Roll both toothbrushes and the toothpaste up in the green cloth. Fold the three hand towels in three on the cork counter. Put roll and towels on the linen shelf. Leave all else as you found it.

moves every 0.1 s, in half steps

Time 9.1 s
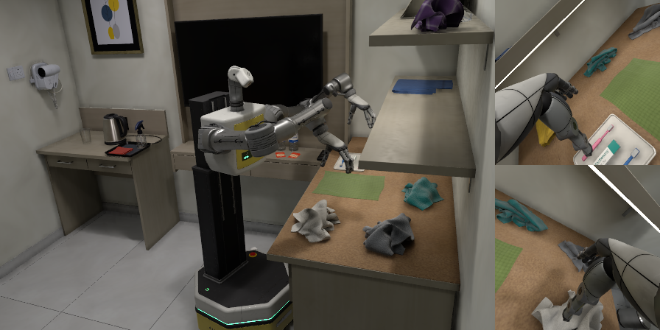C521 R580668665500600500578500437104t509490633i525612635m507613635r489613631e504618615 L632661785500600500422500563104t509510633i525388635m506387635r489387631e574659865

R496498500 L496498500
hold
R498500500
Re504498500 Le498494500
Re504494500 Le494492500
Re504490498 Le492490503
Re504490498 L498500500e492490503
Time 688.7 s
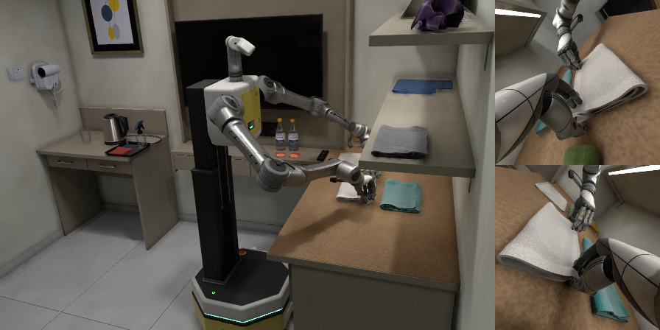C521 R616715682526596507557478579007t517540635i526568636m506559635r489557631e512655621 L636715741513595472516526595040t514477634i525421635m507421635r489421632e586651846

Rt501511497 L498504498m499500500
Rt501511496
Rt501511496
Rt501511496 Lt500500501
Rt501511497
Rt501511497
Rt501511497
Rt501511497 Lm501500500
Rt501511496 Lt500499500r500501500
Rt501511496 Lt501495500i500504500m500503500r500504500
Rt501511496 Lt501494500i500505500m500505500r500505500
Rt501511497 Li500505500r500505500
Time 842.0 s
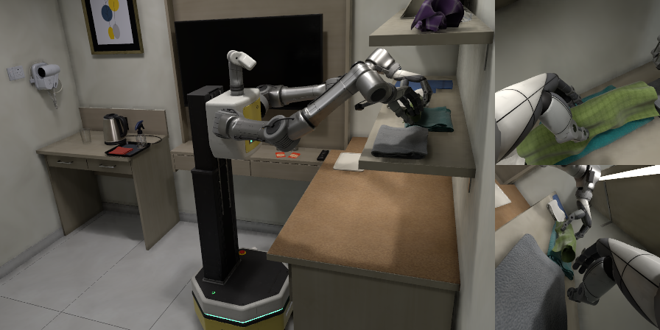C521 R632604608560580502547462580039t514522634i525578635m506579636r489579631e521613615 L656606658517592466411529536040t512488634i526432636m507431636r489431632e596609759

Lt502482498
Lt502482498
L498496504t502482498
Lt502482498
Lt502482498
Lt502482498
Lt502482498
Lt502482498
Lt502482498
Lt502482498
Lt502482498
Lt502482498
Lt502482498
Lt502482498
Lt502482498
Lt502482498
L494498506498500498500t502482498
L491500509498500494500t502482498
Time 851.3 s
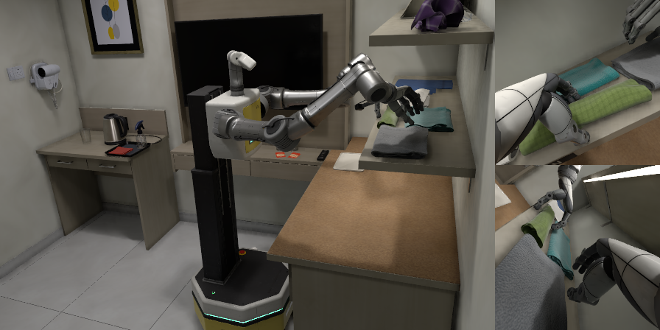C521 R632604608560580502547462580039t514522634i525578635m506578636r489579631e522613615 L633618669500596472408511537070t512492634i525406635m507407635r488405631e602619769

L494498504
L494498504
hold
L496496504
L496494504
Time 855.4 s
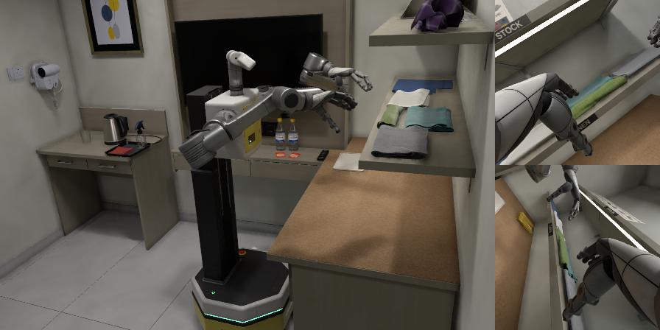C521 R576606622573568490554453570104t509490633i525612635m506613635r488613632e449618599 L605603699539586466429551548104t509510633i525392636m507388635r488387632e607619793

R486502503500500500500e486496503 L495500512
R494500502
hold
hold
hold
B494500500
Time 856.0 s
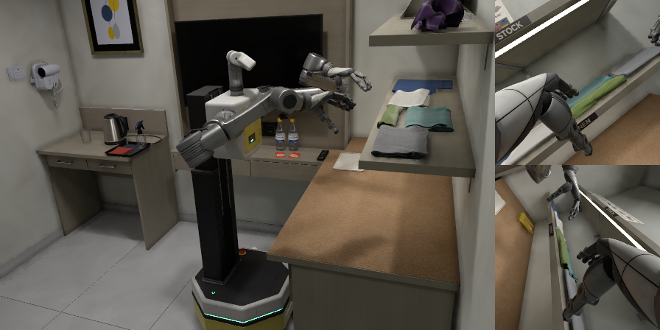C521 R575606622572568490554453570104t509490633i525612635m506613635r488613632e447617600 L604603700539586466429551549104t509510633i525392636m507388635r488387632e607619794

B481500500
B464500500
L484492507498500498500 B451500500
B443500500
L494496504 B440500500
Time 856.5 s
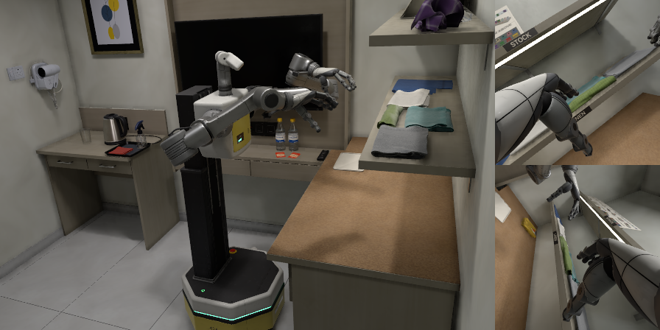C521 R557606629572568490554453570104t509490633i525612635m506613635r488613632e429617607 L586603707539585466429552548104t509510633i525392636m507388635r488387632e590619801

L506502502 B444500500
B453500500
B467500500
B482500500
hold
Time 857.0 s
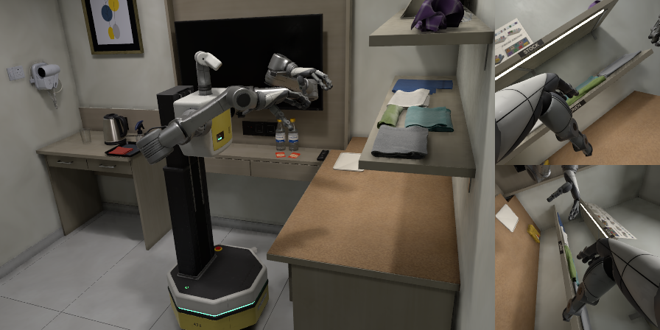C521 R537606637573568490554453570104t509490633i525612635m506613635r488613632e411618614 L567603715539585466429552548104t509510633i525392636m507388635r488387632e570619809

hold
hold
hold
hold
hold
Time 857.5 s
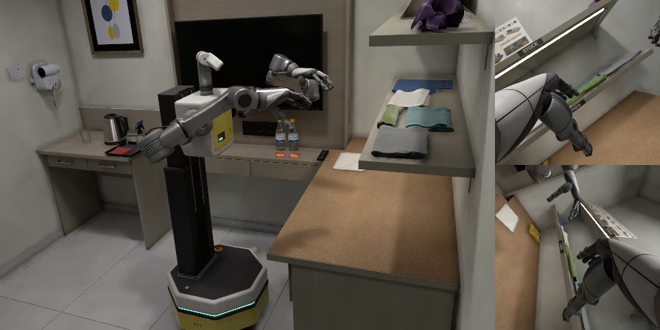C521 R538606637572568490554453570104t509490633i525612635m506613635r488613632e410617615 L568603714539586466429552548104t509510633i525392636m507388635r488387632e570619809

hold
hold
hold
hold
hold
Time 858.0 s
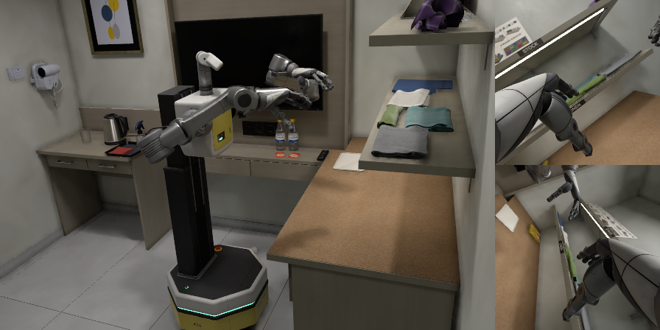C521 R539606636572568490554453570104t509490633i525612635m506613635r488613632e410617615 L568603714539586466429551548104t509510633i525392636m507388635r488387632e570619809

L496496504
hold
hold
hold
hold
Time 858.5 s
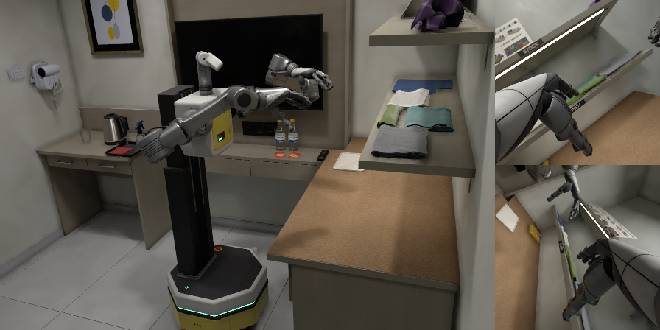C521 R539606637572568490554453570104t509490633i525612635m506613635r488613632e410617615 L568603714539586466429551548104t509510633i525392636m507388635r488387632e570619809

hold
hold
hold
hold
hold
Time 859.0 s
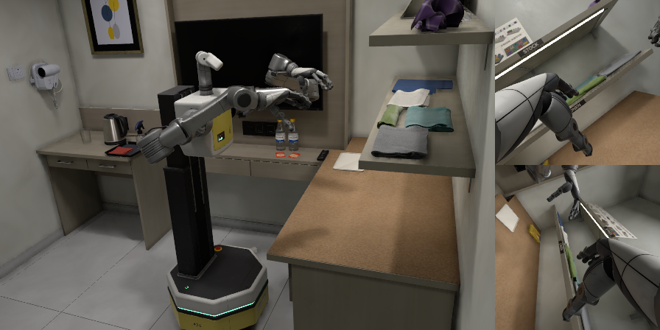C521 R538606637572568490554453570104t509490633i525612635m506613635r488613632e410617615 L568603715539586466429551548104t509510633i525392636m507388635r488387632e570619809

done
